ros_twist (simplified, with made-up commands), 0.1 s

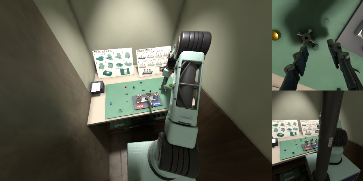R 583 -179 107, 0 1 -100, -77 64 1, 48. Base. Camera -2 129 712, 66 -5 -75, -8 -100 0

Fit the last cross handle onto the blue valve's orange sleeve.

twist: {linear: {x: 0.033, y: -0.074, z: -0.078}, angular: {x: 0.00, y: 0.00, z: 0.00}}
gripper: {position: 0.048}
cmd_vel: {linear: {x: 0.000, y: 0.000}, angular: {z: 0.00}}
